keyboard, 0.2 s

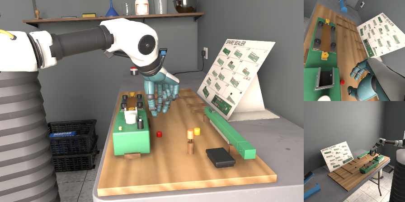R 9 212 662, -1 100 0, 52 0 85, 23, tips 14 27 124, 24 66 125, 6 66 125, -10 40 66, -21 39 59. Base. Camera 315, -1 27 96, 100 5 0

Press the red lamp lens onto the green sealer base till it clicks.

> d7 f17 w4 q12 x1 index 0 2 0
